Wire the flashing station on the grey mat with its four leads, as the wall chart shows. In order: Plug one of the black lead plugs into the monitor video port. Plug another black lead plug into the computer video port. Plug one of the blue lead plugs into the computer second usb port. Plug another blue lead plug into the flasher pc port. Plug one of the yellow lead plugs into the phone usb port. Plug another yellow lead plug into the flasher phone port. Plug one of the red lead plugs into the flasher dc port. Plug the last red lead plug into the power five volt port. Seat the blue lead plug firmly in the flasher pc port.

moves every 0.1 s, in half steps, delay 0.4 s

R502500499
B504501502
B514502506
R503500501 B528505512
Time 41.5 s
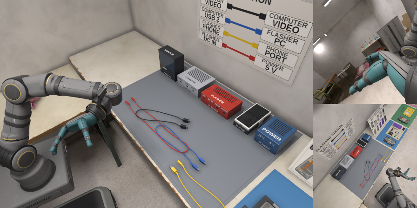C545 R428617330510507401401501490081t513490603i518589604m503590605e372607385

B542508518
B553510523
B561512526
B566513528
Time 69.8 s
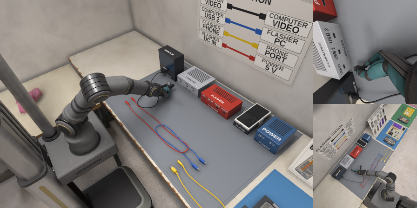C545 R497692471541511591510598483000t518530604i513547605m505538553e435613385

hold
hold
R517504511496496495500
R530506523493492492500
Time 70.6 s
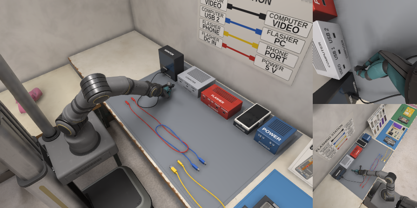C545 R497693471540511591510598483001t517529605i513548605m505538553e435614385

R520502514
hold
hold
hold
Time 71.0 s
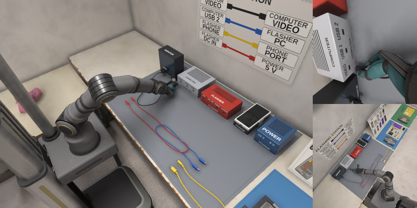C545 R503694476536515592516596479001t517529605i513548605m505538553e439617389

hold
hold
hold
hold
hold
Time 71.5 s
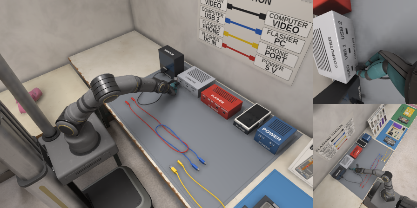C545 R505695477536515592516596478001t517529605i513548605m505538553e441619390

R501498502
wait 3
R503498501501504502500
R505496502499506504500
R506496504
R506498504
R506500504501502502500
R505502502
R503502503e507510495
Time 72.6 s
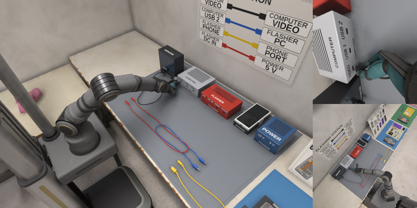C545 R506694478537515592515596478001t517529605i513548605m505538553e441618391

R503504503503500501500
R503502503
R505500502503500501500
R505498502503500501500t501509497i502491497
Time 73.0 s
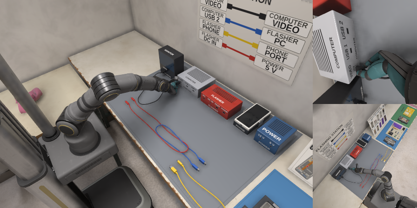C545 R506694478538516591514597478001t517529605i513548605m505538553e441618392

R506498504t501511496i502489496
Rt501513495i502487495
R505500502501500502500t501514495i502485494
R503500503t501516494i503483493
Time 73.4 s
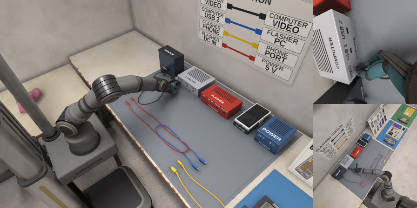C545 R507695479538515591513597479001t516529605i513548605m505538553e442620391

Rt502517493i504482492
hold
hold
hold
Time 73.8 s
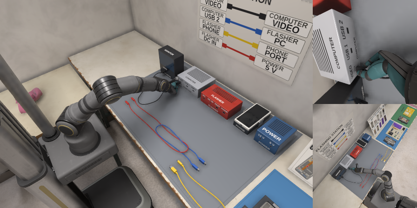C545 R507695479538515591513597479000t516530604i513548605m505538553e442621390

Rt502525488i505475486
Rt503529486i507472484
R506500504t503529485i506472483
R508498506
R511498507
R513496508
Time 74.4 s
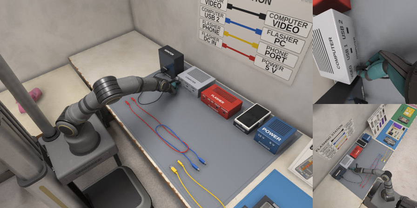C545 R507695479538515591512597479000t516530604i513547605m505538553e443621390

R516496509
R517496511
R517496511
R519498512
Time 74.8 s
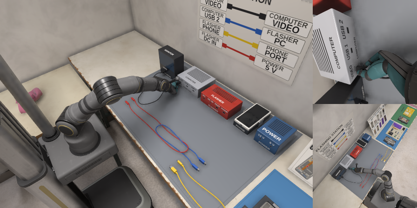C545 R507695479538515591512597479000t517531604i514547605m505538553e443621390

hold
hold
hold
Rt502527486
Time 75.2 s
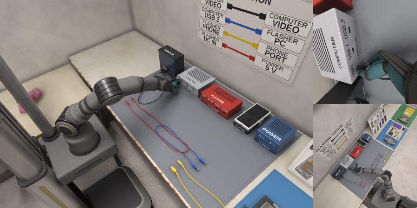C545 R508694480538515591512597479000t517531604i513548605m505538553e443622390

hold
hold
R503498501
R494498496
R494498496
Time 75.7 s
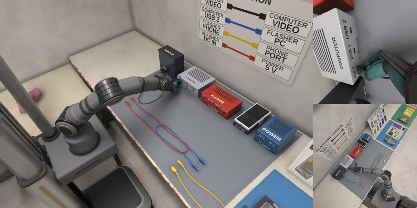C545 R509694480538515591512597479000t517532604i513548605m505538553e444623390

hold
R497498497i507470482
hold
hold
hold
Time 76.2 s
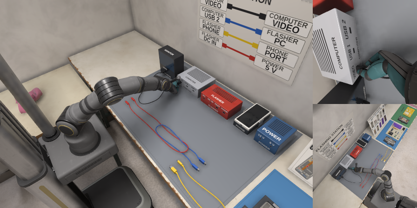C545 R508694480538515591512597479000t518532604i513548605m505538553e443622390

Rt500514495i503484493
Rt499500500i500499500
Rt500499500i500501500
Rt500499500i500501500
Rt500499499i500501499
Rt500498499i500502499
